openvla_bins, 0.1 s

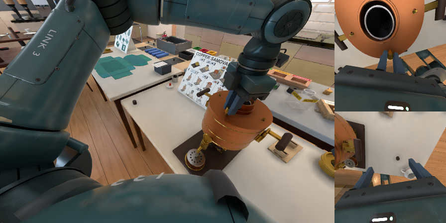R 409 104 213, -1 71 70, 87 35 -34, 98. L 193 -10 343, 1 71 70, 10 70 -71, 17. Base. Head 22 45. Camera 505, 0 -71 -70

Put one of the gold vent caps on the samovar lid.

128 128 128 128 128 128 226 128 130 130 128 128 128 17 128 128 128 128 128
